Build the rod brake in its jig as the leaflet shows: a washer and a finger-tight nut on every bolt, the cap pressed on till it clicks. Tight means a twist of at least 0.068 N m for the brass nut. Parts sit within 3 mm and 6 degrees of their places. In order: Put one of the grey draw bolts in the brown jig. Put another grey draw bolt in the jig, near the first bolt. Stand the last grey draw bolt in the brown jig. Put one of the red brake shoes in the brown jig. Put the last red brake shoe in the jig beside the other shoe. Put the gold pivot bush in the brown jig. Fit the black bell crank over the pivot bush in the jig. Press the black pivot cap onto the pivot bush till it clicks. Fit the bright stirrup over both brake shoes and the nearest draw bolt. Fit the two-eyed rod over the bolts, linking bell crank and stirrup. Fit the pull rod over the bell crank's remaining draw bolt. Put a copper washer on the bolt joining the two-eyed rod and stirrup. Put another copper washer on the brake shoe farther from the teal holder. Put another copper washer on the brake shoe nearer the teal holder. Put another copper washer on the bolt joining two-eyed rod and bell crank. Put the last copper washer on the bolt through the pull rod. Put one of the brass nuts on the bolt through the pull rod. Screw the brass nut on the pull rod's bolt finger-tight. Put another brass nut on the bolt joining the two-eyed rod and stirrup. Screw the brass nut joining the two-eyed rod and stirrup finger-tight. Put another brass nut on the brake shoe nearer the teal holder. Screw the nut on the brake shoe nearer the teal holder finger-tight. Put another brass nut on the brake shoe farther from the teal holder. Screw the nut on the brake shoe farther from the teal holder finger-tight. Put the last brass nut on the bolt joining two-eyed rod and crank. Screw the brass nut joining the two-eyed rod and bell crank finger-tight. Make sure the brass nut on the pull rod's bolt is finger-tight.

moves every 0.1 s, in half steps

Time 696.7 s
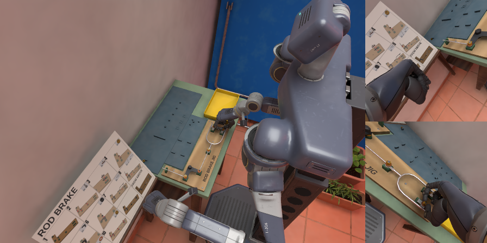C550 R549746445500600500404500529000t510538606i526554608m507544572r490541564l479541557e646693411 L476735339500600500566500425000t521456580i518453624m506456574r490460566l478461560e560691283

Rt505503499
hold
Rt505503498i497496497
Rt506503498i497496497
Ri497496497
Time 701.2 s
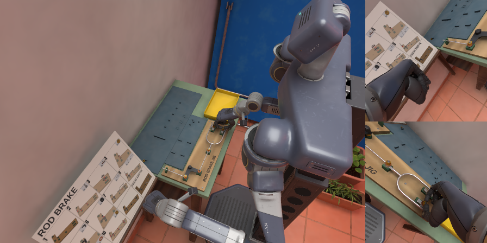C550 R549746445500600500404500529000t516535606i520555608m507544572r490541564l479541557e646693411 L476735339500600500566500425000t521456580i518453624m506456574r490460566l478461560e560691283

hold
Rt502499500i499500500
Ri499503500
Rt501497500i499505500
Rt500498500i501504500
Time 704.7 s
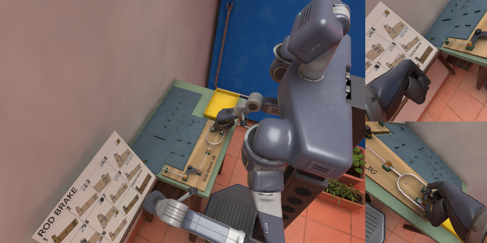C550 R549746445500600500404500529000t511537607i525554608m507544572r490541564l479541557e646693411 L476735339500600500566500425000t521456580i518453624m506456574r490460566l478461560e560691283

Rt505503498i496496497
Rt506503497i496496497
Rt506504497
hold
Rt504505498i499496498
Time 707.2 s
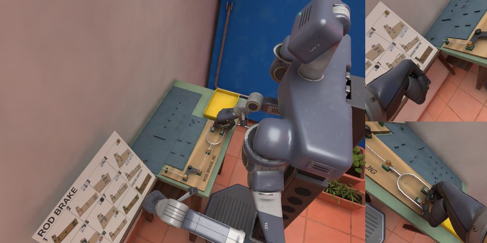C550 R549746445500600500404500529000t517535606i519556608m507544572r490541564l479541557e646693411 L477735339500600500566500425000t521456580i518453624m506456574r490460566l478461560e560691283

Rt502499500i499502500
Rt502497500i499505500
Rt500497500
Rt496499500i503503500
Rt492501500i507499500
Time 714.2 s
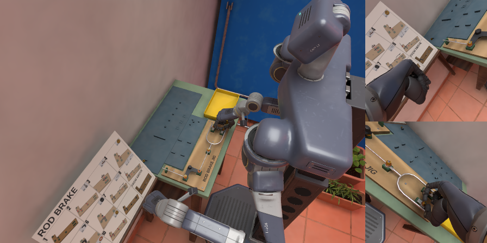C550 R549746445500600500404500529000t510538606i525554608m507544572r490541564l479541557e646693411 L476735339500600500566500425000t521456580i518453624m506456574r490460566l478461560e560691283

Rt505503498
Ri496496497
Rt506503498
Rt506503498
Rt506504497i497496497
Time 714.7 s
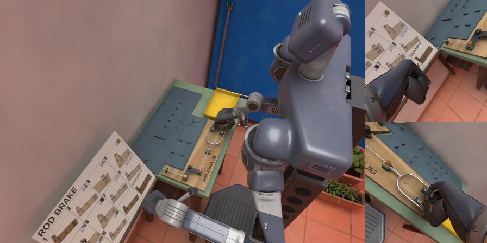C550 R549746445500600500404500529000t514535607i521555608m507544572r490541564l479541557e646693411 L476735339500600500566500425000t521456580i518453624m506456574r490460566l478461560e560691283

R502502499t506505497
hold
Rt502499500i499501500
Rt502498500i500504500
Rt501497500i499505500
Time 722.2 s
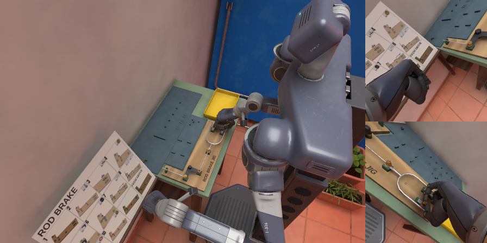C550 R549746445500600500404500529000t512537607i524554609m507544572r490541564l479541557e646693411 L476735339500600500566500425000t521456580i518453624m506456574r490460566l478461560e560691283

Rt506503498i496496497
Rt506504498i496496497
Rt506504497
Ri499496497
hold
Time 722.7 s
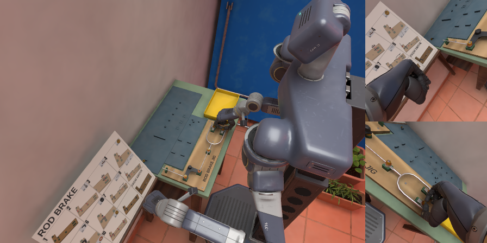C550 R549746445500600500404500529000t517535606i519556608m507544572r490541564l479541557e646693411 L477735339500600500566500425000t521456580i518453624m506456574r490460566l478461560e560691283

Rt502499500i499502500
Rt502497500i499505500
Rt501497500
Rt497498500i503503500
Rt492500500i506500499
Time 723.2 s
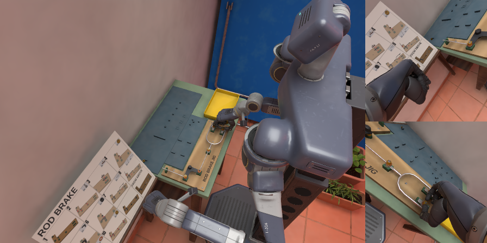C550 R549746445500600500404500529005t517532606i520560608m507544572r490541564l479541557e646693411 L476735339500600500566500425000t521456580i518453624m506456574r490460566l478461560e560691283

Rt490502500i509497499
Rt492503500i506496499
Rt497504500i502495500
Rt502505499i498494499
Rt505507499i496493499
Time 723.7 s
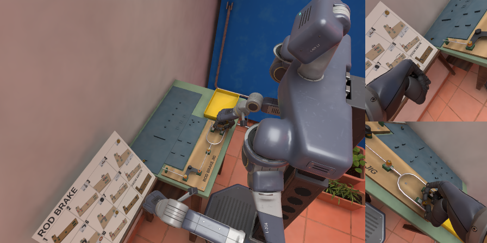C550 R549746445500600500404500529000t510537605i526554607m507544572r490541564l479541557e646693411 L476735339500600500566500425000t521456580i518453624m506456574r490460566l478461560e560691283

Rt505505499
Ri497496498
Rt505503498
Ri497496497
Rt506503498i496496497
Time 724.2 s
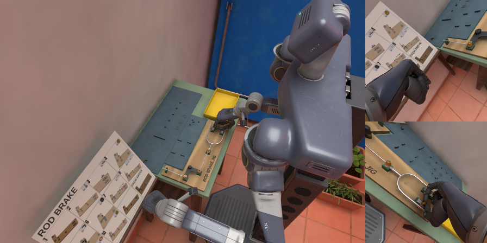C550 R548746445500600500404500529000t511537606i524555608m507544572r490541564l479541557e646693411 L476735339500600500566500425000t521456580i518453624m506456574r490460566l478461560e560691283

Rt506503498i496496497
Rt507504498i497496497
hold
Rt505505498
Rt502499500i499501500
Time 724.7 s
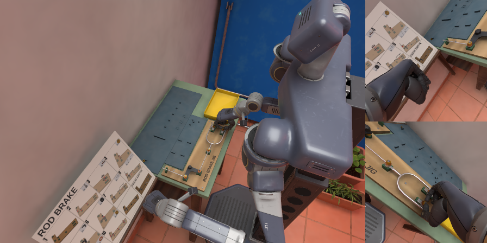C550 R549746445500600500404500529000t517535606i519556608m507544572r490541564l479541557e646693411 L477735339500600500566500425000t521456580i518453624m506456574r490460566l478461560e560691283

Rt502498500i499504500
Rt502497500i499505500
Rt499498499i501504499
Rt495499500i505501500
Rt491501500i508498500
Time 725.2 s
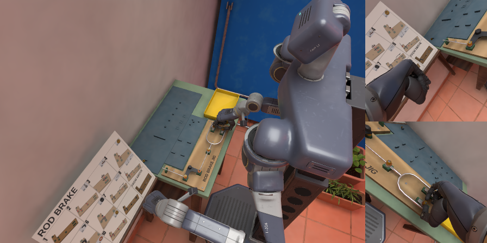C550 R549746445500600500404500529005t515532606i522561608m507544572r490541564l479541557e646693411 L476735339500600500566500425000t521456580i518453624m506456574r490460566l478461560e560691283

Rt491502500i508496500
R501500502t494503500i504495499
Rt500505500i500494499
Rt504507499i496493498
Rt505507498i496494498
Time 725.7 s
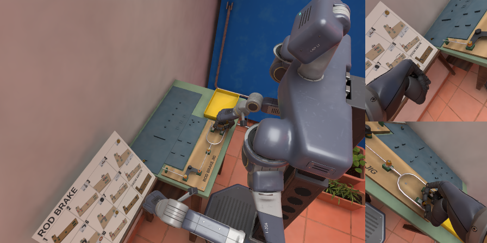C550 R548746445500600500404500529000t510538606i526553607m507544572r490541564l479541557e646693411 L476735339500600500566500425000t521456580i518453624m506456574r490460566l478461560e560691283

Rt504504499
Rt505503499i497496498
hold
Rt506502498i496497498
Rt506503498
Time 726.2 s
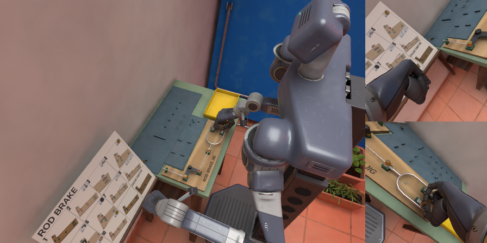C550 R549746446500600500404500529000t512537606i523554608m507544572r490541564l479541557e646693411 L476735339500600500566500425000t521456580i518453624m506456574r490460566l478461560e560691283

Rt507503498i496497498
Rt507503498
hold
hold
Rt504498499i499503500
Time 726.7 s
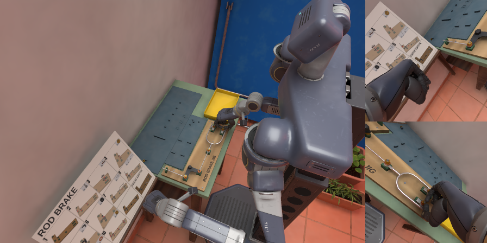C550 R549746446500600500404500529000t516536606i519555608m507544572r490541564l479541557e646693411 L477735340500600500566500425000t521456580i518453624m506456574r490460566l478461560e560691283

Rt504497499i499506500
Rt502497499
Rt497499500i503503500
Rt492500500i507499500
Rt490502501i509497500
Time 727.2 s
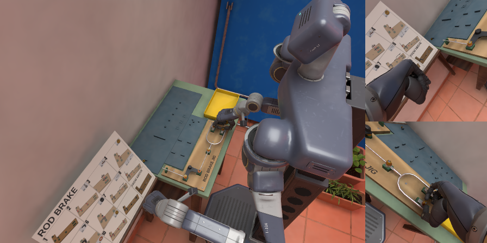C550 R549746445500600500404500529004t513533606i523560608m507544572r490541564l479541557e646693411 L476735339500600500566500425000t521456580i518453624m506456574r490460566l478461560e560691283

Ri506496499
Rt498504500i502495499
Rt502506499i497493499
Rt505507498i496493498
Ri496495499
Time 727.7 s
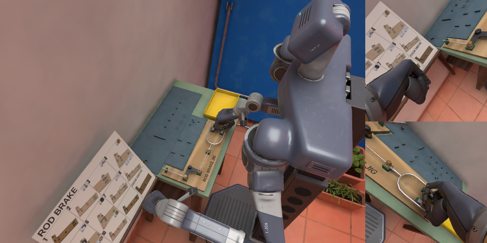C550 R548746445500600500404500529000t510538606i526553608m507544572r490541564l479541557e646693411 L476735339500600500566500425000t521456580i518453624m506456574r490460566l478461560e560691283

Rt505503499
Ri497496498
Rt506503498i497496497
Ri497496497
Rt506504497i497496497
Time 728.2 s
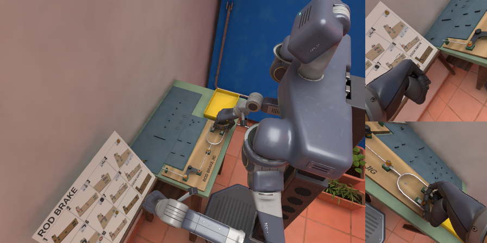C550 R549746445500600500404500529000t514536607i522555608m507544572r490541564l479541557e646693411 L476735339500600500566500425000t521456580i518453624m506456574r490460566l478461560e560691283

Ri497496497
Rt506504497
hold
Rt503499500i499502500
Rt502498500i499505500
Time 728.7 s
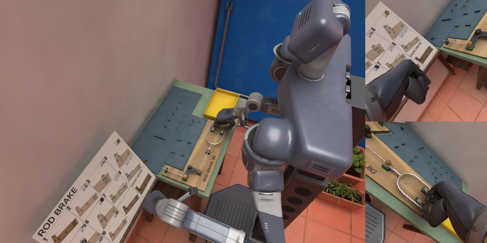C550 R549746445500600500404500529001t518535606i519556608m507544572r490541564l479541557e646693411 L477735339500600500566500425000t521456580i518453624m506456574r490460566l478461560e560691283

Rt502497500i499505500
Rt499498500i502503500
Rt494500500i506500500
Rt490502500i508498500
Rt490502500i507497500
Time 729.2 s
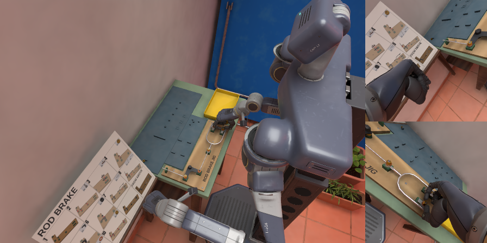C550 R549746445500600500404500529004t513533606i524560608m507544572r490541564l479541557e646693411 L476735339500600500566500425000t521456580i518453624m506456574r490460566l478461560e560691283

Rt495503500i503496499
Rt501505499i499494498
Rt505507499i496492498
Rt506505499
Ri497496499
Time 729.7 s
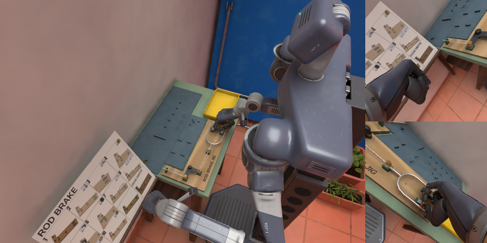C550 R548746445500600500404500529000t510538606i526554608m507544572r490541564l479541557e646693411 L476735339500600500566500425000t521456580i518453624m506456574r490460566l478461560e560691283

R503502501i497496498
Rt505503498i497496497
Rt505503498i496496497
Rt506503498
Rt506504497i496496497
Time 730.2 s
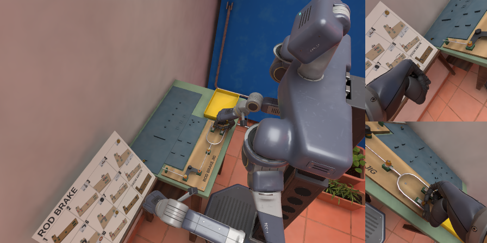C550 R549746445500600500404500529000t514536606i522555608m507544572r490541564l479541557e646693411 L476735339500600500566500425000t521456580i518453624m506456574r490460566l478461560e560691283

hold
Rt505505498
Rt503500500i500501500
Rt503499500i500504500
Rt502497500i499505500
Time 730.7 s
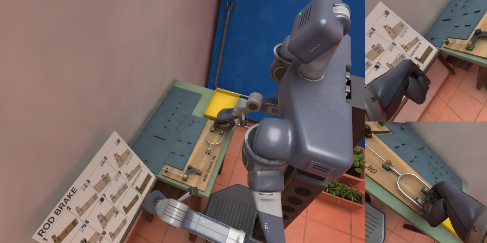C550 R549746445500600500404500528002t518534606i519558608m507544572r490541564l479541557e646693411 L477735339500600500566500425000t521456580i518453624m506456574r490460566l478461560e560691283

Rt500498500i501504500
Rt495499500i504502500
Rt491501500i507499500
Rt490502500i508496500
Rt494502500
